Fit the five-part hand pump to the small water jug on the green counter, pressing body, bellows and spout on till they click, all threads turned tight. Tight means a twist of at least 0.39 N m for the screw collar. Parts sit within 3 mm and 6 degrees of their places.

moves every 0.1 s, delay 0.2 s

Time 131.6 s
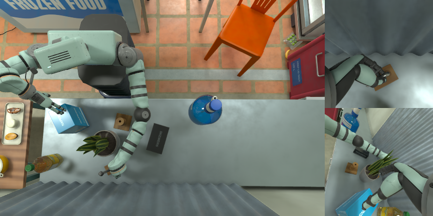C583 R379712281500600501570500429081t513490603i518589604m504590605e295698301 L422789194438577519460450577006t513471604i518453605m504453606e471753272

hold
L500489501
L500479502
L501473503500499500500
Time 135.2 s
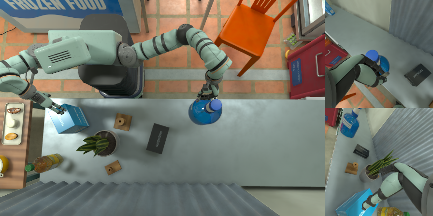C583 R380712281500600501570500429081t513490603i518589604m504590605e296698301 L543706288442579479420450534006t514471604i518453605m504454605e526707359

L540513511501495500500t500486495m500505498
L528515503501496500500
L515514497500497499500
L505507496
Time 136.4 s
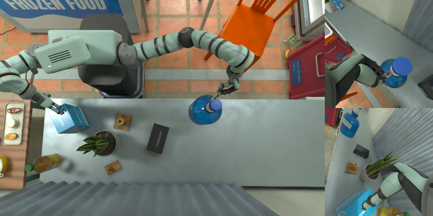C583 R380712281500600501570500429081t513490603i518589604m504590605e295698301 L565715293443578473418449526006t513471604i518453605m504453605e528710357

L499506501
L499508501
L499508501
L499506502
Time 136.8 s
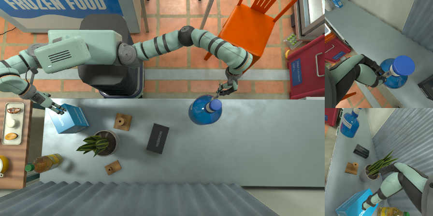C583 R380712281500600501570500429081t513490603i518589604m504590605e295698301 L565719293443577472418449526006t513471604i518453605m504453605e528711359

L499503502
hold
hold
hold
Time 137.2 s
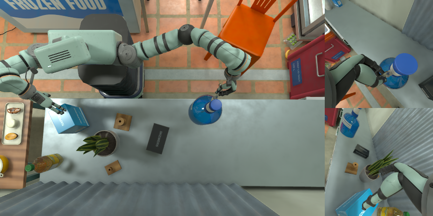C583 R380712281500600500570500429081t513490603i518589604m504590605e295698301 L565721293443577472418449527006t513471604i518453605m504453605e528712361

L499498501
hold
L499499501
hold
L499498501
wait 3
L499499501t501490497i499505498m500504499
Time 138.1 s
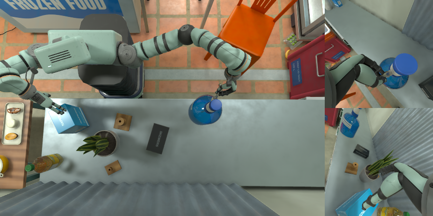C583 R380712281500600501570500429081t513490603i518589604m504590605e296698301 L565721293443577472418449526006t513471604i518453605m504453605e528712361

L499499501500501499500t500497499i500502499m500501499
L499498501501501495500t500501500i500499500m500499500
L500497501504501491500t500501500i500499500m500498500
L499494501507502486500t500501500i500498500m500498500
L498493501508504481500t500502500i500497500m500497500
L497493500509505478500t499504500i500496500m500496500
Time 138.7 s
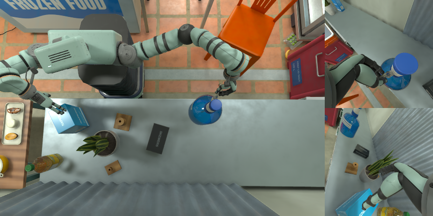C583 R380712281500600501570500429081t513490603i518589604m504590605e295698301 L565721293448582475415454526009t514474605i518452605m504452605e528712362

L495493500509504477500t500503500i500496500e500500502
L494494500508504478500t499500500i500497500m500497500e500501502
L494495499508504481500i500498500m500498500e499500502
L494497499506503486500e500499500
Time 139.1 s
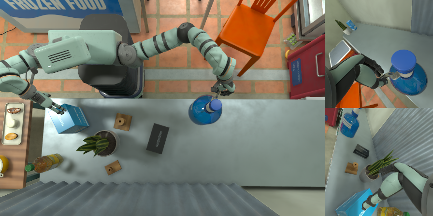C583 R380712281500600501570500429081t513490603i518589604m504590605e295698301 L565720293476597490406480527016t513477605i518448605m504448605e527711363

L495498499504502490500
hold
L499498501
hold
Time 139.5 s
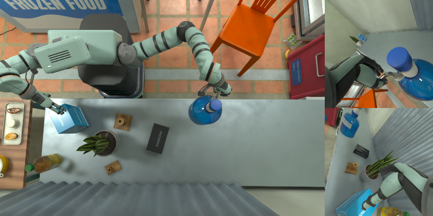C583 R380712281500600501570500429081t513490603i518589604m504590605e295698301 L564719293499600500405499531017t513476605i518446605m504446605e527710365

hold
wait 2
L498498501
hold
L498498501
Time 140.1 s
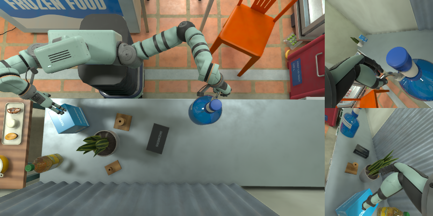C583 R380712281500600501570500429081t513490603i518589604m504590605e295698301 L564719293500600500405500531017t513476605i518446605m504446605e527710364

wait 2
Lt500496500i500502500m500503500
Lt500494500i500504500m500505500
Lt500494500i500504500m500505500
Lt500495500i500504500m500505500
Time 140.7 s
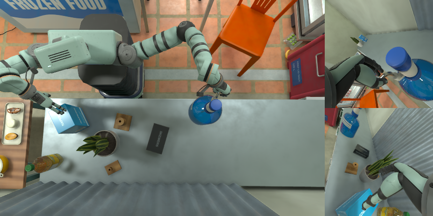C583 R380712281500600501570500429081t513490603i518589604m504590605e295698301 L563719293500600500405500531014t513474605i518447605m504448606e527710365

Lt500496499i500502500m500502499
Lt501488496i499507498m500504498
Lt501492497i499505498
Lt500495498i500503499
